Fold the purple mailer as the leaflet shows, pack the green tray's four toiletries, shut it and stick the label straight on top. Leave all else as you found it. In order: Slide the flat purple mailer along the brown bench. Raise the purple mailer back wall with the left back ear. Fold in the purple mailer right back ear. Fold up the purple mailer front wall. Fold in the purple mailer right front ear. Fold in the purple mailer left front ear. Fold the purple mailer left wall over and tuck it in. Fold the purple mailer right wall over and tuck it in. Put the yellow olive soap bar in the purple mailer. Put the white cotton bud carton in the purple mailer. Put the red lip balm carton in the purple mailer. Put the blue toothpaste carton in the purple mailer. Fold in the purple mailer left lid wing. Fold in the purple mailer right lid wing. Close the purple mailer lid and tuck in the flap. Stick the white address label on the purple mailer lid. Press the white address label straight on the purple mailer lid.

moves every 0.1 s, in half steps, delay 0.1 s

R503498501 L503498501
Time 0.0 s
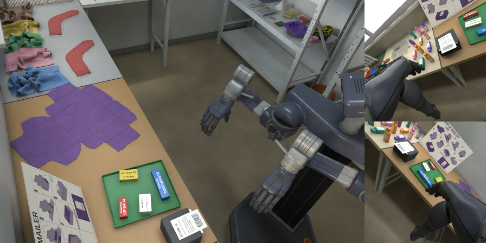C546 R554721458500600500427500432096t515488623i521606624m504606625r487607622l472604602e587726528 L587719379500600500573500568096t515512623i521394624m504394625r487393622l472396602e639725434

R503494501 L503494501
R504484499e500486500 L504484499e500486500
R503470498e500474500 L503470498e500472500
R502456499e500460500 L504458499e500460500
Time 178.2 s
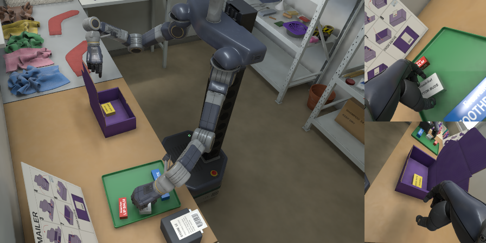C546 R412738557500600500522500402022t515521625i515572625m506543574r490540566l479539559e452730620 L484765391500600500599500513036t515488625i515418625m506456574r490460566l479461560e542740455

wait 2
Lt500495500i500504501
Li500505501
Lt500495500i500505500
Lt500496500i500506500
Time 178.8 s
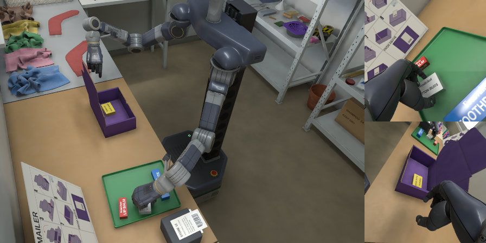C546 R412738557500600500522500402022t515521625i515572625m506543574r490540566l479539559e452730620 L484765391500600500599500513029t515484625i515423626m506456574r490460566l479461560e542740455

Lt500496500i500506500
Lt500500499i500502500
Lt500495499i500505499m500500499r500499499l500500499
Lt501490498i501509498m500500497r500500497l500500497
Lt501488499i501511498l501500497
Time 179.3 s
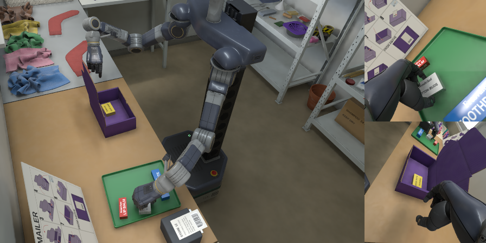C546 R412738557500600500522500402022t515521625i515572625m506543574r490540566l479539559e452730620 L484765391500600500599500513027t515483624i515426626m506456574r490460566l479461559e542740455

Lt501488498m500500497r500500497
Lt501487498i501512498m500500497r500500497l501499497
Lm500500497r500500497
Lm500500497r500500497l500500498
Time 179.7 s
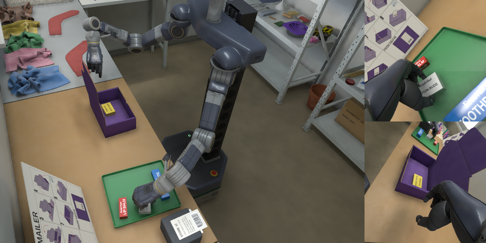C546 R412738557500600500522500402022t515521625i515572625m506543574r490540566l479539559e452730620 L484765391500600500599500513025t515482624i515426625m506456569r490460561l479460555e542740455

Lm500500497r500500497l500500498
L501494502
L501474502m500500497r500499498l500499498
L502452506e503486486
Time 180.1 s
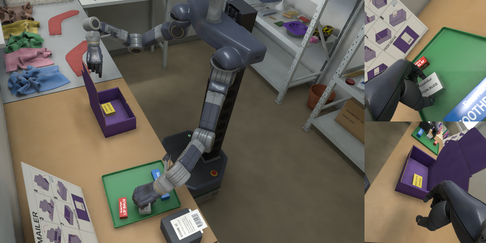C546 R412738557500600500522500402022t515521625i515572625m506543574r490540566l479539559e452730620 L484763391500600500599500513025t515482624i515426625m506456566r491460558l479460553e542739455

L501446521500496500500
L501448542500490500500t500488498m500499498r499499499l500499499
L497448572500484500500
L495446594500480500500
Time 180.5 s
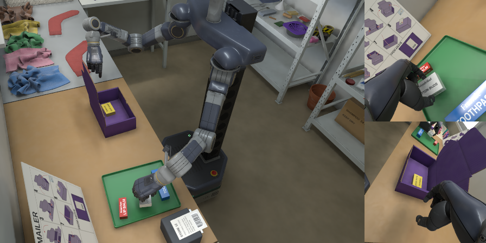C546 R412738557500600500522500402022t515521625i515572625m506543574r490540566l479539559e452730620 L483753398500600500598500518026t515482624i515426625m506456563r490459557l478459552e542742457

L487450609500478500500r500499499
L477458618502480499500
L466472620502484499500
L455486618502488499500
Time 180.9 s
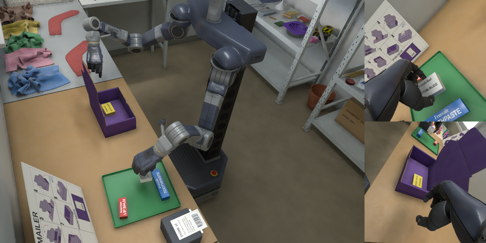C546 R412738557500600500522500402022t515521625i515572625m506543574r490540566l479539559e452730620 L479743421500600500594500533026t515482624i515426625m506455563r490458556l478459551e540748466

L450494617502490499500
L448496618500490500500
L448496618500492500500
L447496616502492499500
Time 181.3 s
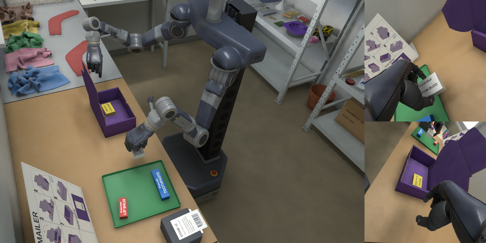C546 R412738557500600500522500402022t515521625i515572625m506543574r490540566l479539559e452730620 L467741450500600499591500541026t515482624i515426625m506455563r490458556l478459551e534751474

L448496615503492501500
L448496615501492502500
L449500612500494500500
L449502608500496500500e457486521
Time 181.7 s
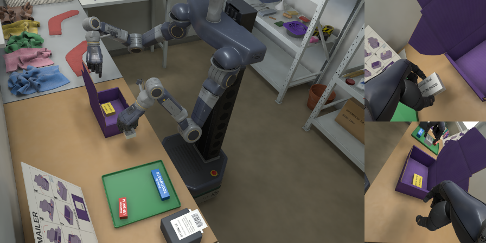C546 R412738557500600500522500402022t515521625i515572625m506543574r490540566l479539559e452730620 L456741472500600500589500546026t515482624i515426625m506455563r490458556l478459551e525750481

L452502606
L453506600
L462516585
L471528565
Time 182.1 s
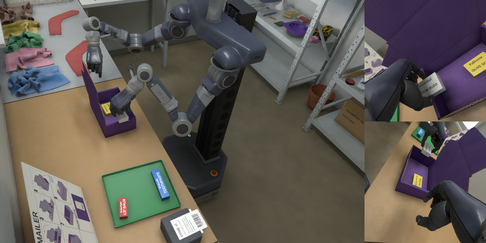C546 R412738557500600500522500402022t515521625i515572625m506543574r490540566l479539559e452730620 L444743497500600500588500547026t515482624i515426625m506455563r490458556l478459551e517748487

L484552537
L494572516
L502570503
L504560499
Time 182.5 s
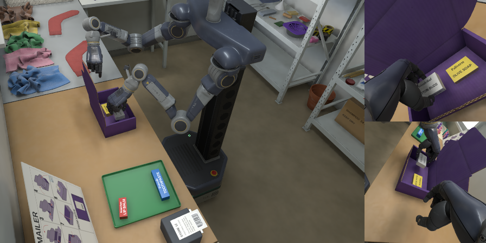C546 R412738557500600500522500402022t515521625i515572625m506543574r490540566l479539559e452730620 L442755502500600500588500547026t515482624i515426625m506455563r490458556l478459551e523752490

L502546499
L502536499
L502520499
hold
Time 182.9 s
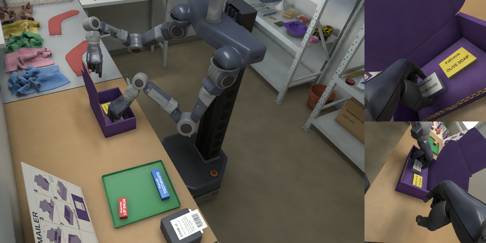C546 R412738557500600500522500402022t515521625i515572625m506543574r490540566l479539559e452730620 L442764502500600500588500547026t515482624i515426625m506455563r490458556l478459551e528755492

hold
L504498499
Lt500491499i501509499r500499499
Lt500497500i500503500r500499500
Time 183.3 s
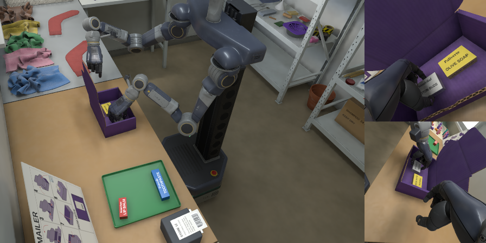C546 R412738557500600500522500402022t515521625i515572625m506543574r490540566l479539559e452730620 L442765502500600500588500547027t514482624i515426626m506455563r490457556l478459551e528755492

Lt500501500i500499500r500501500
Lt500502500i500498500r500501500
Lt500503500i500497500
Lt500504500i500496500
Lt500505500i500495500m500501505r500501502l500500503
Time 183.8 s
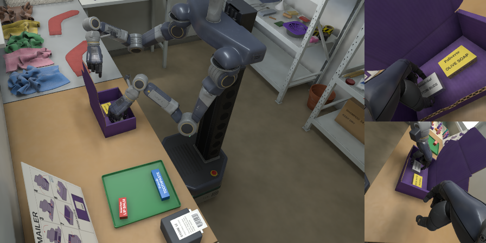C546 R412738557500600500522500402022t515521625i515572625m506543574r490540566l479539559e452730620 L442765502500600500588500547032t514485624i514422626m506455563r490458556l478459551e528755492

Lt500503500m500501506r500501506l500501503
Lt501501500m500500506r500501505l501502506
Lm500500506
Lm500500505r500500502l500500503
